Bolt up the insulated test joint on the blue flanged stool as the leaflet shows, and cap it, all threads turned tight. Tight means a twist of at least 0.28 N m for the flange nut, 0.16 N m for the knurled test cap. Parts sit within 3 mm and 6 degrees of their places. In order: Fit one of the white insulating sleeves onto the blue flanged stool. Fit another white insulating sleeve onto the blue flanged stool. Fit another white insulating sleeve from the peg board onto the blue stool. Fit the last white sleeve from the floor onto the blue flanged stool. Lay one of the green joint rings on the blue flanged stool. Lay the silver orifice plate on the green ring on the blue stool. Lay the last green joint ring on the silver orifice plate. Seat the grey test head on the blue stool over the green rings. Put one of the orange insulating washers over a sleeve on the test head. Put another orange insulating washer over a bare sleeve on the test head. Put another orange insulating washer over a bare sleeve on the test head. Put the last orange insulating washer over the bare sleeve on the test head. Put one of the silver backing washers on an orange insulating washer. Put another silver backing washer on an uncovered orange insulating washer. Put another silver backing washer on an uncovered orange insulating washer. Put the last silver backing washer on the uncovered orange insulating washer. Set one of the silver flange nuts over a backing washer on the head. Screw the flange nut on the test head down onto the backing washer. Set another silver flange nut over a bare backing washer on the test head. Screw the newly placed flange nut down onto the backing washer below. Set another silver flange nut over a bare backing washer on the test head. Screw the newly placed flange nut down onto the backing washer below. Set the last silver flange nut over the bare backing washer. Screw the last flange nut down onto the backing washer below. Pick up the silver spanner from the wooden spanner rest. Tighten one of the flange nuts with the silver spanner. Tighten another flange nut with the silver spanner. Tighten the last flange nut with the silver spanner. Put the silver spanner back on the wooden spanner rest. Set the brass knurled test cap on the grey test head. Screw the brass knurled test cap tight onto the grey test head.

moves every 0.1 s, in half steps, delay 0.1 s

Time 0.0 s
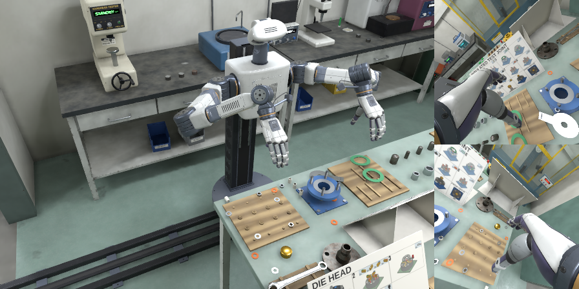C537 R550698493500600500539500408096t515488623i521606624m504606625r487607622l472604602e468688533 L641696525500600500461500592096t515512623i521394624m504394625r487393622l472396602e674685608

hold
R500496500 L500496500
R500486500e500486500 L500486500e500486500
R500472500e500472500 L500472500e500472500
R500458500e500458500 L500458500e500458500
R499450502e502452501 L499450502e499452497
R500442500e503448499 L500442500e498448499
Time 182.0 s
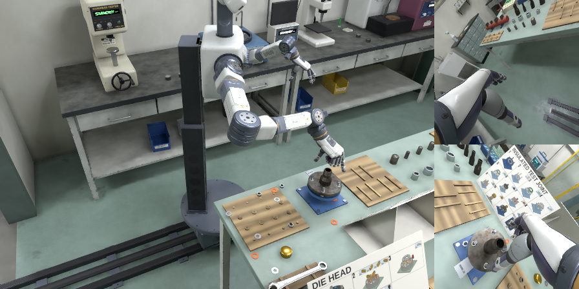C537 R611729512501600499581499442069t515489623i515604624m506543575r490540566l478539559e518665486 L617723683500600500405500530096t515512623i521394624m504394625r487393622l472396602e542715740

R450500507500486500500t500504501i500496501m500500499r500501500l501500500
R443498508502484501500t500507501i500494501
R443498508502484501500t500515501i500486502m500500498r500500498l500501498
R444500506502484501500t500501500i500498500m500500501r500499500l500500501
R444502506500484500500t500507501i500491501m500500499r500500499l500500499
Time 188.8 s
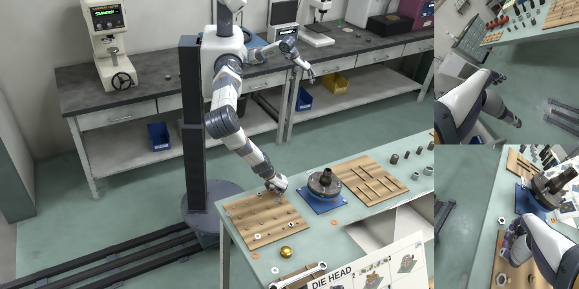C537 R560775519489599507599510510000t519535606i520552608m506543567r490540560l479540554e500658486 L617723683500600500405500530096t515512623i521394624m504394625r487393622l472396602e542715740

Rt501500500i501500500m500500502r500500501l500500501
Rt500498500i500502500m500500502
Rt500495501i500505500r500500501
Rt499490500i499514500m500500502r500500502l500500502
Rt498487501i498518500m500500504r500500503
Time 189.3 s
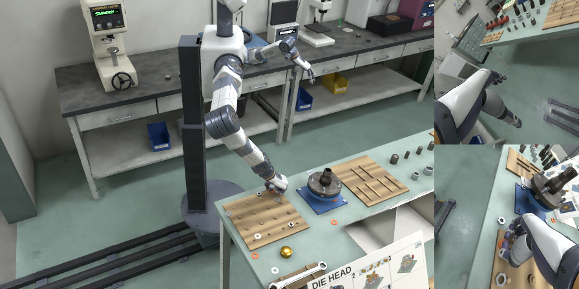C537 R560775519489599507599510510003t519531607i520556608m506543568r490540560l478540555e500658486 L617723683500600500405500530096t515512623i521394624m504394625r487393622l472396602e542715740

Rt498492501i497514500m500500504r500501503l500500503
Rt499497499i498509499m500500503r500501503
Ri498505500m500500502r500500502
Ri498504500r500500502l500500501
Ri498502500
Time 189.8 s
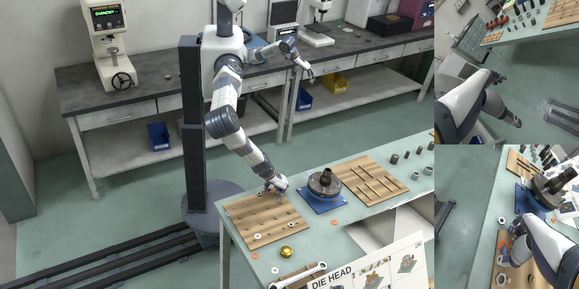C537 R560775519489599507599510510022t517522606i517573607m506543573r490541565l478540558e500658486 L616723683500600500405500530096t515512623i521394624m504394625r487393622l472396602e542715740

Rm500500501l501500501
hold
Ri499500501
R500500500i499499501l500499501
hold
R500500500
Ri499499500
hold
Ri499499500
Ri499499500
R500496500
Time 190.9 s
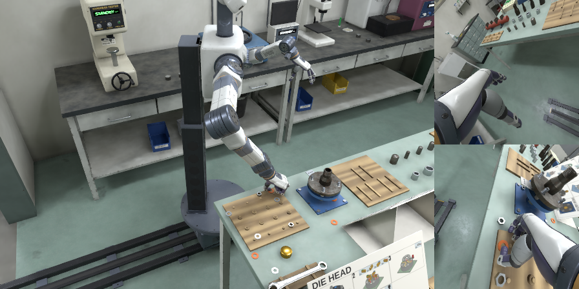C537 R560774519489599507599510510022t517522606i516573608m506543574r490541566l479539560e500658486 L617723683500600500405500530096t515512623i521394624m504394625r487393622l472396602e542715740

R503476499i499499500
R506454496500502500500
R506442496499512502500i500500499
R504442495497524501500
R504456497497526501500
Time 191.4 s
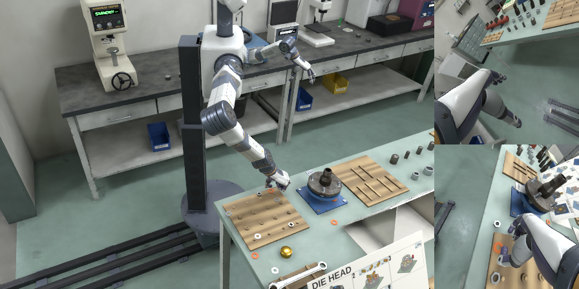C537 R561767519489599507599510507021t517522606i517572608m506543574r490541566l479539560e497653487 L617723683500600500405500530096t515512623i521394624m504394625r487393622l472396602e542715740

R504470497497520501500
R501486498499512502500i500500501
R500496500
hold
hold
